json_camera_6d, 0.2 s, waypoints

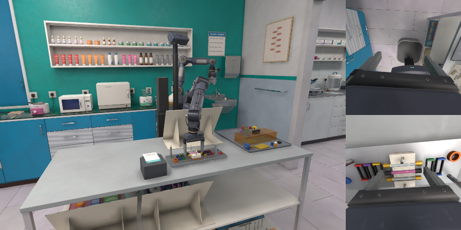R 127 223 1164, 1 97 23, -94 9 -33, 101. L 419 -342 2056, 1 97 23, 26 22 -94, 110. Base. Camera 537, -1 -97 -23
{"right": {"position": [0.127, 0.223, 1.164], "rotation": [0.342, 0.208, -0.917, -0.940, 0.090, -0.330], "gripper": 0.101}, "left": {"position": [0.419, -0.342, 2.056], "rotation": [0.965, -0.073, 0.251, 0.261, 0.222, -0.939], "gripper": 0.110}, "base": [0.000, 0.000, 0.000]}

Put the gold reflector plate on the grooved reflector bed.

{"right": {"position": [0.127, 0.208, 1.161], "rotation": [0.342, 0.208, -0.917, -0.940, 0.092, -0.329], "gripper": 0.106}, "left": {"position": [0.419, -0.342, 2.056], "rotation": [0.965, -0.073, 0.251, 0.261, 0.221, -0.940], "gripper": 0.110}, "base": [0.000, 0.000, 0.000]}
